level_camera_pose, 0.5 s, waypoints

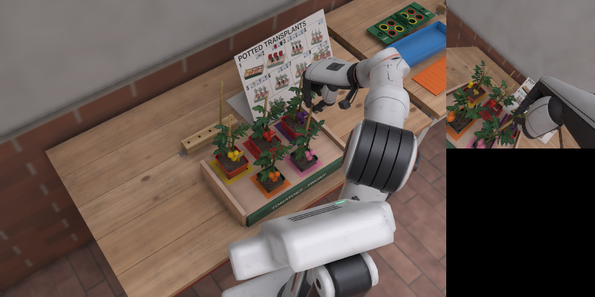R 263 1002 867, -5 100 8, -68 -9 73, 0, tips 21 53 176, 23 77 178, 9 64 89, -14 61 79, -31 59 72. Base. Camera 2119, 0 82 58, 100 0 0
R566751467495600508432491573000t500500500i500500500m500500500r500500500l500500500 B500500500

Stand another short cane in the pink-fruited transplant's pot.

R566752467495600508432491573000t502510497i502489496l501500501
